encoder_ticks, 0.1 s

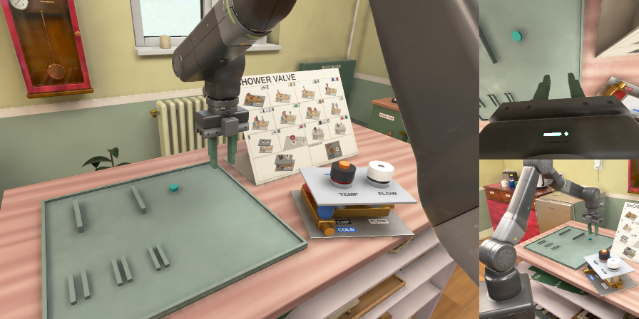R joints -37 49 69 0 62 5, 570 299 110, 0 0 -100, 53 -85 0, 35. Torso joints 491. Base. Camera -36 252 418, 89 1 -45, 3 -100 3
1630,2602,2832,2046,2758,2100,35,491,0,0,2048

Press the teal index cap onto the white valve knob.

1591,2657,2750,2048,2782,2138,35,491,0,0,2048
